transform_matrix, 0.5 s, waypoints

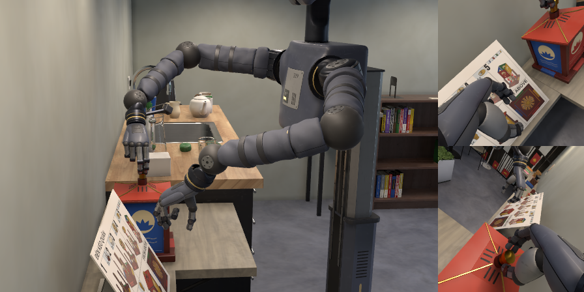R 570 -61 268, 1 6 -100, 9 99 6, 27, tips 14 26 124, 24 69 125, 6 69 125, -10 41 58, -22 41 53. L 521 250 203, -7 -12 -99, -87 50 0, 44, tips 15 -17 124, 23 -76 126, 6 -77 126, -10 -40 66, -22 -39 59. Base. Camera 771 1583 735, -25 -94 -23, -97 26 1
right matrix: -0.996 0.086 0.008 0.570 0.087 0.994 0.063 -0.061 -0.002 0.064 -0.998 0.268; gripper: 0.027; thumb: 0.014 0.026 0.124; index: 0.024 0.069 0.125; middle: 0.006 0.069 0.125; ring: -0.010 0.041 0.058; little: -0.022 0.041 0.053
left matrix: -0.493 -0.867 -0.066 0.521 -0.859 0.497 -0.120 0.250 0.136 -0.003 -0.991 0.203; gripper: 0.044; thumb: 0.015 -0.017 0.124; index: 0.023 -0.076 0.126; middle: 0.006 -0.077 0.126; ring: -0.010 -0.040 0.066; little: -0.022 -0.039 0.059
base: 0.000 0.000 0.000

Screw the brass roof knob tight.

right matrix: -0.767 -0.640 -0.047 0.572 -0.642 0.765 0.055 -0.060 0.001 0.072 -0.997 0.267; gripper: 0.018; thumb: 0.016 0.034 0.123; index: 0.023 0.063 0.124; middle: 0.006 0.063 0.124; ring: -0.010 0.040 0.065; little: -0.021 0.039 0.059
left matrix: -0.493 -0.867 -0.067 0.521 -0.859 0.498 -0.121 0.250 0.138 -0.002 -0.990 0.203; middle: 0.006 -0.076 0.126; ring: -0.010 -0.041 0.065; little: -0.021 -0.039 0.060
